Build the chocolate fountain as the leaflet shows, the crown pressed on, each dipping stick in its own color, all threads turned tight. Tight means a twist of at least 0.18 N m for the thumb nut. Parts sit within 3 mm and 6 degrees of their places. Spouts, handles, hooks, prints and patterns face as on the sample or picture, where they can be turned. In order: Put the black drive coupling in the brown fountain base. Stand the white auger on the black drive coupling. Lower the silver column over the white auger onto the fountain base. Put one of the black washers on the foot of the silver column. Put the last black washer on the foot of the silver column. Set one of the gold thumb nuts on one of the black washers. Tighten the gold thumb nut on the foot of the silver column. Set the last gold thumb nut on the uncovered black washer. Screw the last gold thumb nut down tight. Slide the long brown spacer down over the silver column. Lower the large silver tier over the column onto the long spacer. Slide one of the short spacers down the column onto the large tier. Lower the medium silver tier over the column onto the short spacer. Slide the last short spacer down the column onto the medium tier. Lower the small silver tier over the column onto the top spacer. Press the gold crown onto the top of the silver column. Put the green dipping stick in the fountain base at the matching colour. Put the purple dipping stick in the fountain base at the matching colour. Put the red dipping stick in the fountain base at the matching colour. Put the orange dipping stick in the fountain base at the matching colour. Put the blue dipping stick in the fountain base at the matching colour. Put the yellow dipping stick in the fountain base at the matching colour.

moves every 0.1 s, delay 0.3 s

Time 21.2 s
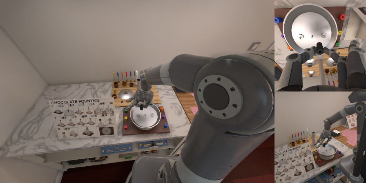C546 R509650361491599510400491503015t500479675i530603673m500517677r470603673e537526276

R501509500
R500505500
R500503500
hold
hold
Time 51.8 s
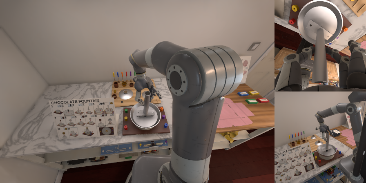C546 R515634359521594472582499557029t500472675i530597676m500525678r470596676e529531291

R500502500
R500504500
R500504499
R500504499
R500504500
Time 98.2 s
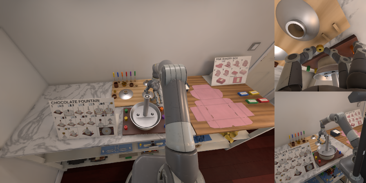C546 R529678406482594472575495434023t500475676i530607670m500522678r470607670e537567338

R499468450499499500500t500513495i500497501m500480492r500497501
R496474446499498500500i500496501m500479492r500497501
R495482445t500513495
R495492449i500498501
R496504460
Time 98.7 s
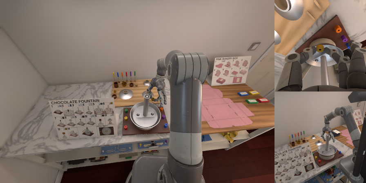C546 R532657385482595473575496434022t500476675i530598675m500521678r470597675e538545317

R497513474
R498517487t500512496m500481493r500499501
R499517496t500510497i500499500m500483494e503504507
R500513499t500506499i500498501m500490497r500498501
R501508500t500505499i500499500m500491497
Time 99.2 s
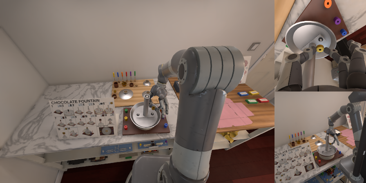C546 R530655361482595473576496435022t500476675i530595676m500521678r470595676e537534299

R500505500
R500503500t500506498i500501500r500501500
hold
R500500500
hold
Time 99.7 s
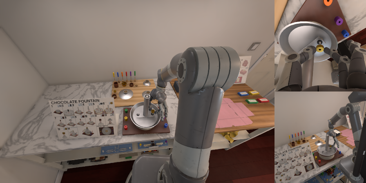C546 R529661360482594472576495435023t500475676i530593677m500521678r470593677e538535302

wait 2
R500501499
R500502499
R500503499501500500500
R500504500
R500504500
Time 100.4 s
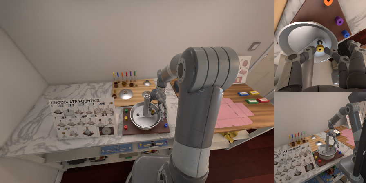C546 R529662360482594472576495435023t500475676i530595677m500521678r470595677e538535302

R500505500
R500505500
R500503500
R500501500
hold
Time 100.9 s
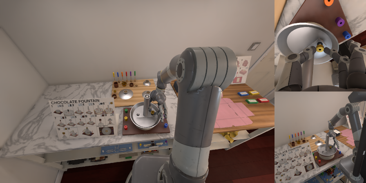C546 R529664360482595473576496435023t500475676i530595677m500521678r470595677e538536303

hold
R500502500
R500503500500501500500
R501502500500506500500
R501501500500513500500
R501501499500516500500
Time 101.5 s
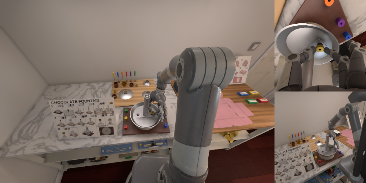C546 R529665360482595473576496435023t500475676i530595677m500521678r470595677e538536303

R501500499500516500500t500507498m500490497
R501500499500516500500t500508497m500488496
R501501499500516500500t500507498m500491497
R500501499500515500500t500506498m500492498
R500500499500515500500t500508498m500490497
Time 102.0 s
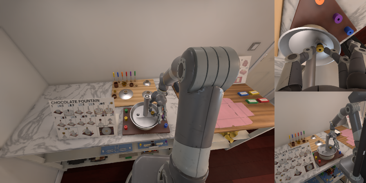C546 R529666360476595477560496420023t500475676i530595677m500521677r470595677e538535302

R501500499500516500500t500509497m500487496
R501500499500515500500t500506498m500492497
R501500500500509500500t500507498m500490497
Rt500509497m500488496
Rt500511496m500486495
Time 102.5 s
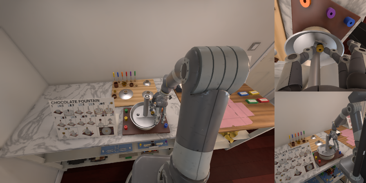C546 R529666359471595486532496406022t500475676i530595677m500521678r470595677e539533298

R500500500t500512496m500483494
Rt500509497m500487495
Rt500503499m500495499
Rt500499500m500501500
Rt500497500m500502500
Rt500497500m500503500
Rt500497500m500503500
hold
Ri500514493m500503500r500514493
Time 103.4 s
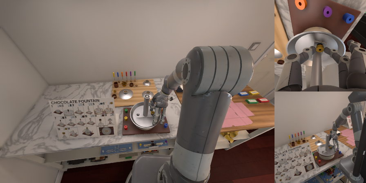C546 R529666359470595488525496403025t500474676i530595677m500522678r470595677e539533297

Ri500519489r500517491
Ri500522486m500502500r500516490
Ri500515489r500511492
Ri500512491r500510493
Ri500507494r500511491
Rr500509493
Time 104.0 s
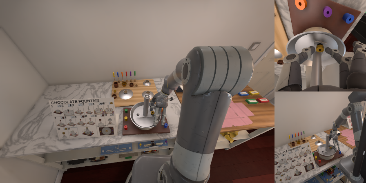C546 R529666359470595488525496403032t500471676i530612667m500527678r470610669e539533297

R501501500500500501500i500501499
R501501500499500503500
R501501500499499505500i500503497
R501501500499499506500i500504496
R501501500499500506500
